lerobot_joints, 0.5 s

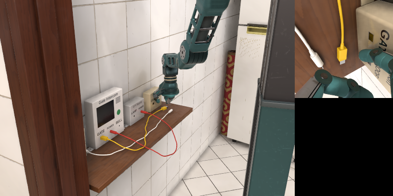R joints 57 23 54 1 -86 2, 338 -393 43, 27 -44 -86, 45 -73 51, 50, tips 0 30 107, 30 18 153, -30 17 152. Torso joints 795. Base. Camera 12 959 611, 28 -89 -36, -96 -29 -1
{"j1.pos": 56.5, "j2.pos": 23.1, "j3.pos": 54.1, "j4.pos": 0.5, "j5.pos": -86.3, "j6.pos": 1.9, "grip.pos": 34, "thumb_x.pos": 0.0, "thumb_y.pos": 29.8, "thumb_z.pos": 106.6, "index_x.pos": 30.5, "index_y.pos": 17.6, "index_z.pos": 152.7, "middle_x.pos": -30.0, "middle_y.pos": 17.3, "middle_z.pos": 152.2, "t1.pos": 795.3, "forward.pos": 0.0, "left.pos": 0.0, "turn_left.pos": 0.0}

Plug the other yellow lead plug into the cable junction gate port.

{"j1.pos": 55.9, "j2.pos": 22.8, "j3.pos": 45.7, "j4.pos": 0.5, "j5.pos": -72.7, "j6.pos": 4.7, "grip.pos": 34, "thumb_x.pos": 0.0, "thumb_y.pos": 29.5, "thumb_z.pos": 106.4, "index_x.pos": 31.9, "index_y.pos": 18.5, "index_z.pos": 153.5, "middle_x.pos": -29.8, "middle_y.pos": 17.0, "middle_z.pos": 153.0, "t1.pos": 795.3, "forward.pos": 0.0, "left.pos": 0.0, "turn_left.pos": 0.0}
